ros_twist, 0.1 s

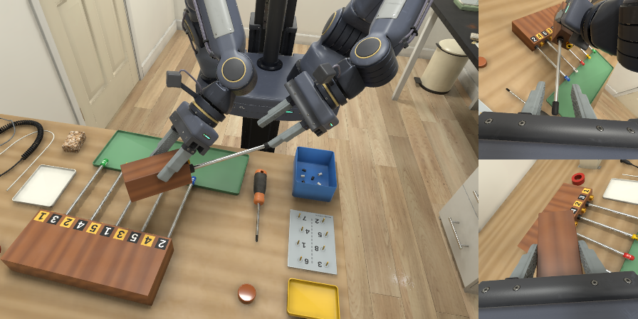R 570 -215 189, 48 -59 -65, -86 -47 -20, 60. L 495 -11 231, 20 -74 -64, -83 -48 30, 40. Camera 980 -55 639, -70 -2 -71, -8 100 5

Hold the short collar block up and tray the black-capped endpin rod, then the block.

right_twist: {linear: {x: -0.004, y: 0.000, z: 0.004}, angular: {x: 0.00, y: 0.00, z: 0.00}}
right_gripper: {position: 0.050}
left_twist: {linear: {x: -0.003, y: -0.012, z: -0.008}, angular: {x: 0.00, y: 0.00, z: 0.00}}
left_gripper: {position: 0.040}
